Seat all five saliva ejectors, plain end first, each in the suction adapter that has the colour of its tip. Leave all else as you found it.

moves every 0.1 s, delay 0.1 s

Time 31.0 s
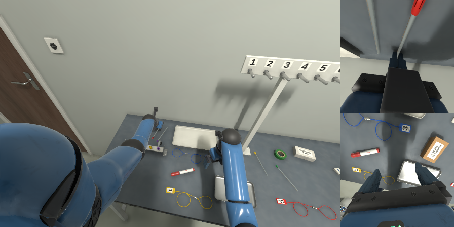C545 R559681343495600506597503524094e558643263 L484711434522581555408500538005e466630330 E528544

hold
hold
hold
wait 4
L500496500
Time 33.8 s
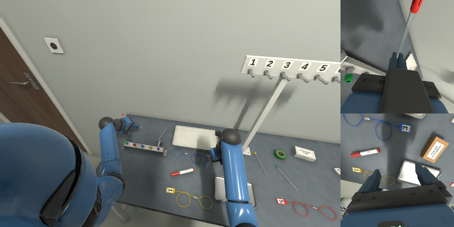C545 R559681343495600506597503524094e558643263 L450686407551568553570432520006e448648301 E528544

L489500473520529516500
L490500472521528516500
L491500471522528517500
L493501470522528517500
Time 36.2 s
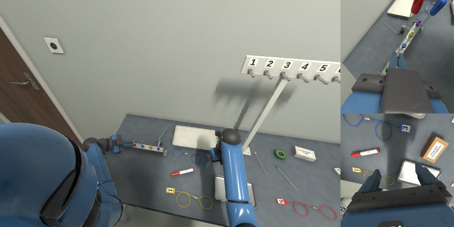C545 R559681343495600505597503524094e558643263 L448691380567559545525539411006e449654285 E528544

L502501501500500498500
L500501501502503492500
L498502500504506487500
L496503500504507485500
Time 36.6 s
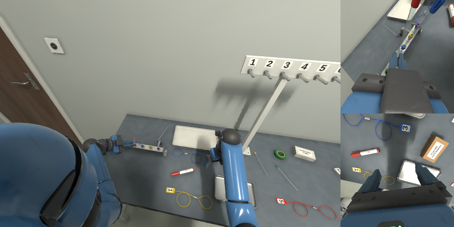C545 R559681344495600506597503524094e558643263 L448691381575550544526539411006e446653288 E528544

L496504501504506487500
L497503501502503493500
hold
hold
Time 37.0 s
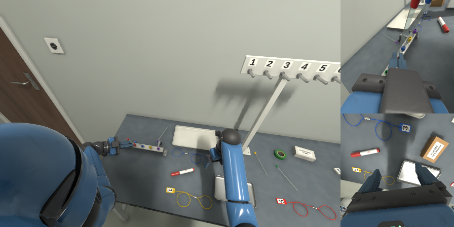C545 R559681344495600506597503524094e558643263 L447692381583538541526539411006e442651293 E528544

L499502500500499501490
L498502500
L498503501
L499504502
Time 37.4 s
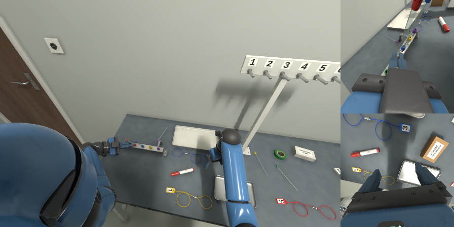C545 R559681344495600506597503524094e558643263 L446692381583538541526539412005e442651293 E528544

L499505502
L499506503
L499508504
L499509504
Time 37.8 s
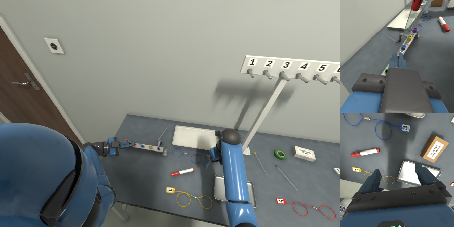C545 R558681344495600506597503524094e558643264 L446693382584537541526539412005e441650295 E528544

L498510504
L498508504
L499507504
L501507504
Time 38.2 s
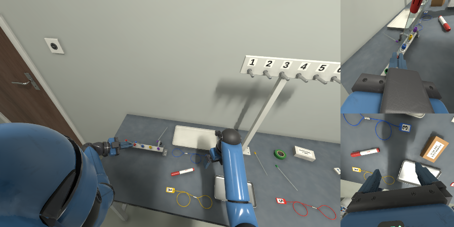C545 R558681344495600506597503524094e558643264 L446694383584536541526539412005e440649296 E528544

hold
L501507503
hold
L500507503
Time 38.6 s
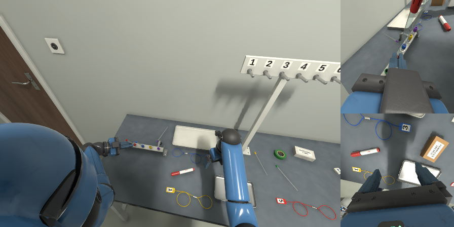C545 R558681344495600506597503524094e558643264 L446694382584537541526539412005e440650296 E528544

hold
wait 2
L500503501
L500499500
L500498499
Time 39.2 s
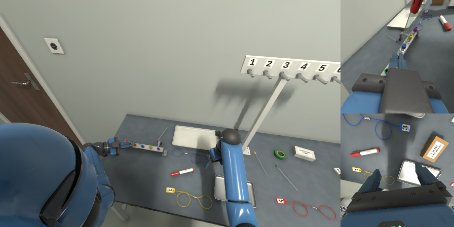C545 R559681343495600506597503524094e558643263 L446694381583538541526539412005e441650294 E528544

hold
hold
hold
L500498499500500500514
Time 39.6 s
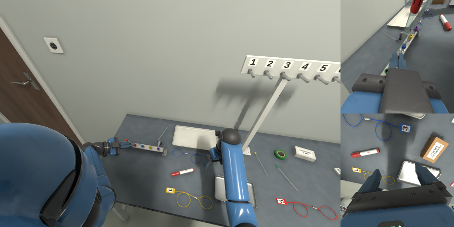C545 R559681343495600506597503524094e558643263 L447694381582539541526539412005e442650293 E528544

hold
hold
hold
hold
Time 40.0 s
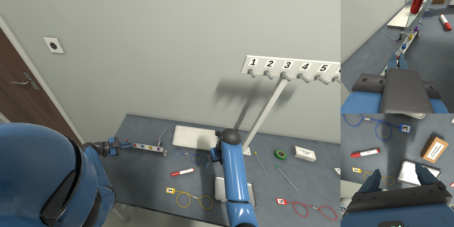C545 R559681343495600506597503524094e558643263 L447693381582539541526539411019e442650293 E528544

hold
hold
hold
hold
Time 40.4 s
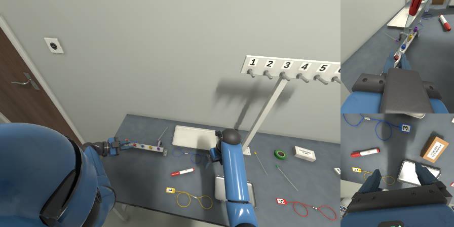C545 R559681343495600506597503524094e558643263 L447693381582539541526539411019e442650293 E528544

L494497497
L486492495501500500515
L479479497503501503500
L479467503506501506500
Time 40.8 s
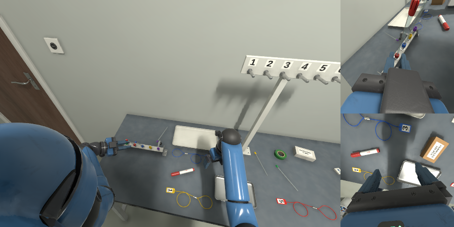C545 R559681343495600506597503524094e558643263 L441689380582540542525541412019e440650293 E528544

L495459515510502509500
L515455526514503511500
L530455529516503512500
L540459525515503512500
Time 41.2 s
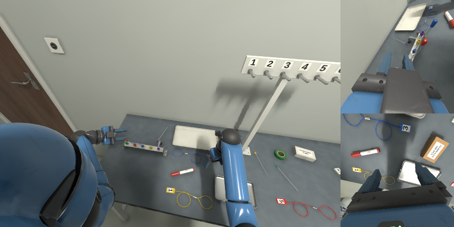C545 R559681343495600506597503524094e558643263 L445670389577544547514560421034e443650294 E528544

L548468517514504512500
L554477509513505513500
L557489500512505515500
L558500492511504516500
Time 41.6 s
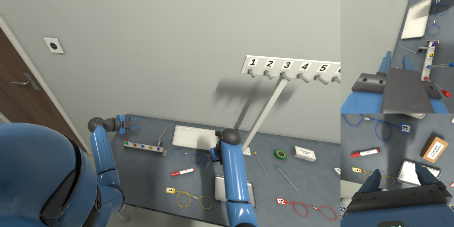C545 R559681343495600505597503524094e558643263 L468660394570550551494575434034e452653291 E528544

L556510484510504518500
L553517477509505520500
L546523470510505522500
L537525466511505525500
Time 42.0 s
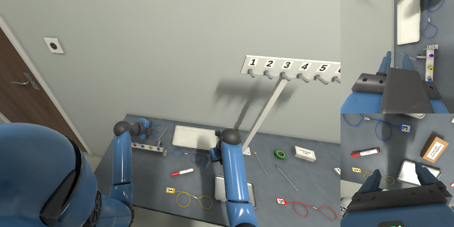C545 R559681343495600505597503524094e558643263 L491667385556562555466578447034e461656277 E528544

L528523462513506527500
L521518462514507527500
L513512466513508524500
L507506472512507520500
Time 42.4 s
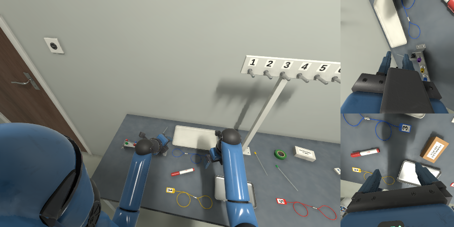C545 R559681344495600506597503524094e558643263 L501675369535569563432565467034e459657258 E528544

L503502481509505513500
L501500489506504508500
L500500496503502504500
L500500499
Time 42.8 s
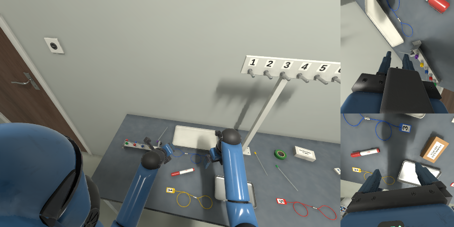C545 R559681343495600506597503524094e558643263 L502675363529567569421557478034e455656251 E528544

hold
hold
B501499500
B503495496
B508488489
